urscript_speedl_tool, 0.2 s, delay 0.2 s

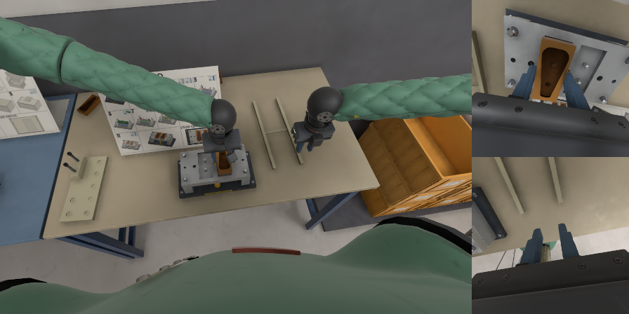R 226 651 408, 0 100 1, 99 0 15, 28. L -43 673 385, 0 100 -1, -99 0 -15, 46. Base. Head -9 60. Camera 1653, 0 87 50, 100 0 0

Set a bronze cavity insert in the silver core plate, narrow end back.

speedl(in_tool([0.002, -0.005, 0.002, 0.00, 0.00, 0.00]), a=5) # right
rq_move(191) # right
speedl(in_tool([-0.004, 0.009, 0.002, 0.00, 0.00, 0.00]), a=5) # left
rq_move(172) # left
set_base([0.000, 0.000, 0.00])
set_head([0.00, 0.00])
